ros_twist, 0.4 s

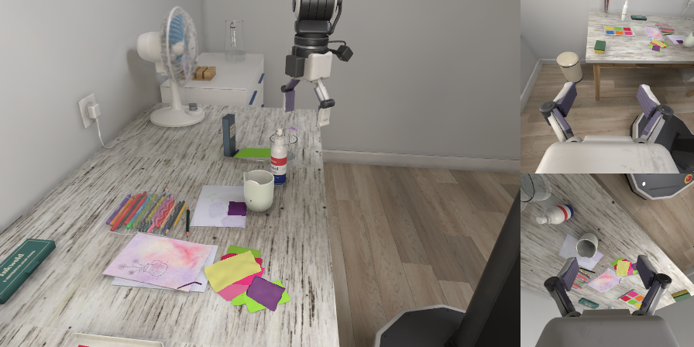R 316 -423 243, 1 -1 -100, 5 100 -1, 92. L 491 340 247, 57 -72 -40, -77 -64 5, 96. Camera 820 61 503, -55 -68 -49, -78 62 1

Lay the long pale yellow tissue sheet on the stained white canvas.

right_twist: {linear: {x: 0.064, y: -0.048, z: 0.013}, angular: {x: -0.14, y: -0.26, z: -0.87}}
right_gripper: {position: 0.083}
left_twist: {linear: {x: 0.000, y: 0.000, z: 0.001}, angular: {x: 0.00, y: 0.00, z: 0.00}}
left_gripper: {position: 0.096}
